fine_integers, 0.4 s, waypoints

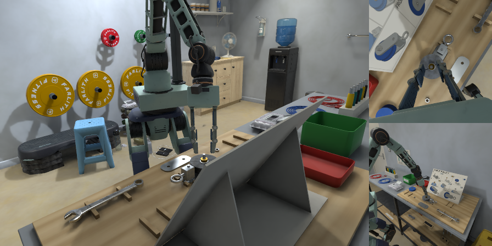R 555 19 99, 32 -12 -94, -35 -94 0, 38. Base. Camera 1168 -242 424, -89 29 -35, 32 95 -4
55471,1889,9898,29833,-5392,5253,3834,0,0,0

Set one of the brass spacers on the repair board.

55521,1837,7274,29825,-5377,5252,3833,14,-8,-3
